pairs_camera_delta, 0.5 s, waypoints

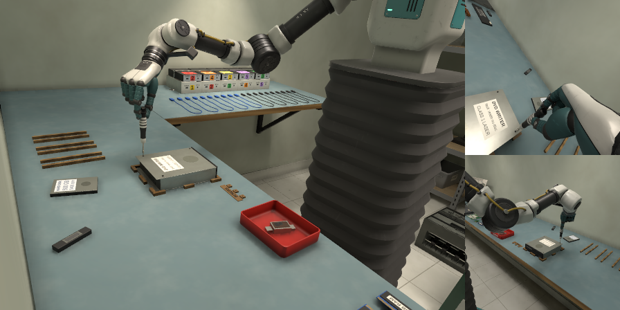R -237 -110 871, -12 96 24, -35 18 -92, 2, tips 23 38 124, 18 63 126, 6 45 63, -10 43 56, -21 38 54. Base. Camera 1226, 9 -91 -40

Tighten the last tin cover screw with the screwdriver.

position x=+2 y=+3 z=+2 rotation rx=-1.1 ry=+12.6 rz=+5.1 grip=-2 thumb thumb_x=+0 thumb_y=+21 thumb_z=-9 index index_x=+2 index_y=-24 index_z=-9 middle middle_x=+0 middle_y=-1 middle_z=+1 ring ring_x=+0 ring_y=+0 ring_z=+0 little little_x=+1 little_y=+0 little_z=+0 | base forward=+0 left=+0 turn_left=+0.0
